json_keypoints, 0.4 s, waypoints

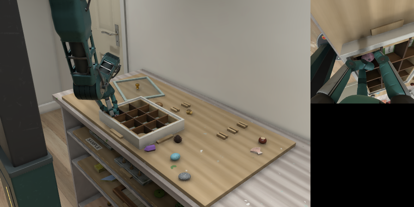R 318 256 50, 17 -16 -97, 71 -67 23, 42, tips 0 23 130, 29 17 163, -26 15 164. Base. Camera -258 -804 694, 55 71 -45, 79 -62 -1
{"arm": {"points": [298.2, 274.3, 166.7, 296.2, 276.4, 42.8, 340.0, 234.8, 57.0], "thumb": [0.0, 23.4, 130.4], "index": [29.5, 17.0, 163.5], "middle": [-26.4, 15.3, 163.9]}, "base": [0.0, 0.0, 0.000]}

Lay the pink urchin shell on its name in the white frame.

{"arm": {"points": [297.0, 276.7, 184.2, 294.9, 279.1, 60.2, 339.1, 236.5, 74.6], "thumb": [0.0, 22.4, 130.4], "index": [35.7, 20.7, 163.5], "middle": [-27.8, 15.9, 163.8]}}
